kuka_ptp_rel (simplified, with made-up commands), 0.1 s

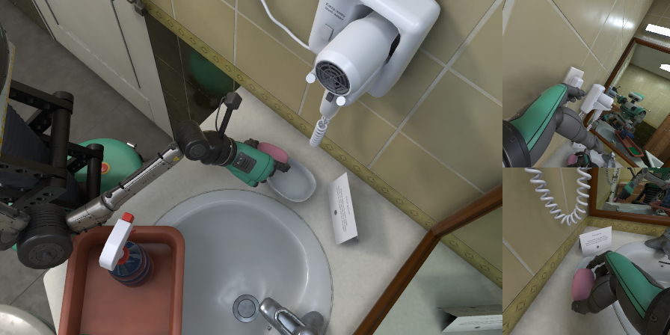R joints 28 17 -27 95 -1 -67 85, 614 -122 75, 40 44 -80, 74 -67 0, 49, tips 15 3 125, 15 89 126, 6 45 63, -10 42 56, -22 42 51. L joints 4 101 26 138 56 -17 126, 419 103 520, 30 -92 -24, -92 -21 -33, 96, tips 15 12 123, 21 -106 124, 4 -106 125, -13 -107 122, -28 -104 102. Torso joints 316. Camera 495 -514 1005, 7 37 -93, 100 -7 5

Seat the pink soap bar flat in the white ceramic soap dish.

R: PTP_REL {A1 1.34, A2 -0.92, A3 0.49, A4 -3.14, A5 -1.92, A6 0.44, A7 1.52}
R: GRIP(34.4)
L: PTP_REL {A1 0.04, A2 -0.03, A3 -0.04, A4 0.00, A5 0.05, A6 0.00, A7 -0.07}
